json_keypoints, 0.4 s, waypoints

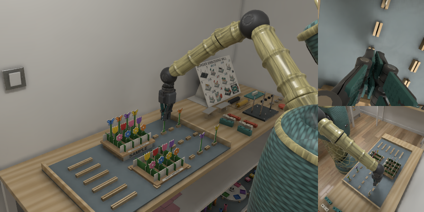R 805 -447 118, 0 0 -100, -99 17 0, 2. Base. Camera 53 749 833, 50 -75 -42, -82 -57 5
{"arm": {"points": [804.8, -447.3, 237.6, 815.8, -448.7, 117.6, 794.2, -445.0, 117.6]}, "base": [0.0, 0.0, 0.000]}

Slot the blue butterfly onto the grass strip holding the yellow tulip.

{"arm": {"points": [804.5, -448.1, 267.6, 814.9, -448.5, 147.7, 795.2, -445.1, 147.6]}, "base": [-0.1, 0.0, 0.000]}
